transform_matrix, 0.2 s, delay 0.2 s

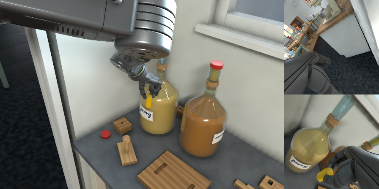R 497 -415 252, 1 0 -100, 74 -67 1, 16, tips 13 25 104, 20 52 106, 5 54 105, -8 34 48, -18 34 43. L 368 181 359, 0 0 -100, -100 0 0, 81, tips 13 10 103, 18 -89 104, 3 -90 105, -11 -90 102, -24 -88 86. Base. Camera -149 -579 714, 79 23 -57, 30 -95 3
right matrix: 0.669 0.743 0.007 0.497 0.743 -0.669 -0.003 -0.415 0.002 0.007 -1.000 0.252; gripper: 0.016; thumb: 0.013 0.025 0.104; index: 0.020 0.052 0.106; middle: 0.005 0.054 0.105; ring: -0.008 0.034 0.048; little: -0.018 0.034 0.043
left matrix: 0.000 -1.000 -0.002 0.368 -1.000 0.000 0.001 0.181 -0.001 0.002 -1.000 0.359; gripper: 0.081; thumb: 0.013 0.010 0.103; index: 0.018 -0.089 0.104; middle: 0.003 -0.090 0.105; ring: -0.011 -0.090 0.102; little: -0.024 -0.088 0.086
base: 0.000 0.000 0.000

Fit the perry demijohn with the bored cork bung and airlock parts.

right matrix: 0.571 0.821 0.002 0.510 0.821 -0.571 -0.001 -0.416 0.000 0.002 -1.000 0.360; gripper: 0.001; thumb: 0.014 0.037 0.100; index: 0.019 0.045 0.103; middle: 0.005 0.048 0.103; ring: -0.009 0.035 0.047; little: -0.018 0.035 0.043
left matrix: 0.000 -1.000 -0.002 0.368 -1.000 0.000 0.000 0.181 0.000 0.002 -1.000 0.359
